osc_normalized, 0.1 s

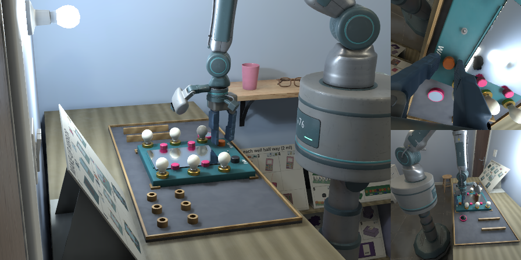R 409 -125 55, 0 0 -100, 99 13 0, 34. Base. Camera 948 1399 663, -28 -90 -34, -96 29 1

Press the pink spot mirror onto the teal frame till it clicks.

[0.001, -0.018, 0.112, 0.000, -0.001, 0.026, -0.41, 0.000, 0.000, 0.000]
